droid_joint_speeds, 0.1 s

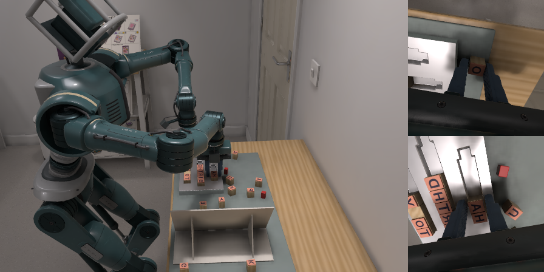R joints 89 30 -101 102 -91 73 -18, 437 -69 41, 0 11 -99, 100 -1 0, 29. L joints 97 30 -113 119 -94 70 -96, 354 85 32, 0 0 -100, 9 100 0, 25. Torso joints 342. Base. Camera 373 -1108 751, 3 88 -48, 100 -5 -3

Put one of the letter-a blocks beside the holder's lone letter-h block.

[0.00, 0.00, 0.00, 0.00, 0.00, 0.00, 0.00, 0.71, 0.00, 0.00, 0.00, 0.00, 0.00, 0.00, 0.00, 1.00, 0.000, 0.000, 0.000, 0.00]
